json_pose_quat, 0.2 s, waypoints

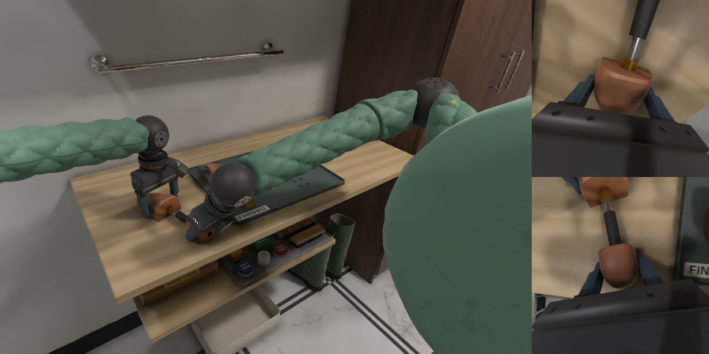R 665 83 19, 46 24 -85, 45 -89 -1, 56. L 806 156 14, 1 0 -100, -48 87 0, 83. Base. Camera 58 206 546, 77 -37 -52, -41 -91 4
{"right": {"position": [0.665, 0.083, 0.019], "rotation": [0.068, -0.936, -0.224, -0.263], "gripper": 0.056}, "left": {"position": [0.806, 0.156, 0.014], "rotation": [0.005, -0.250, 0.968, -0.001], "gripper": 0.083}, "base": [0.000, 0.000, 0.000]}

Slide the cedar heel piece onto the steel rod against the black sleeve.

{"right": {"position": [0.670, 0.085, 0.019], "rotation": [0.068, -0.936, -0.224, -0.264], "gripper": 0.050}, "left": {"position": [0.806, 0.156, 0.013], "rotation": [0.005, -0.249, 0.969, -0.001], "gripper": 0.073}}
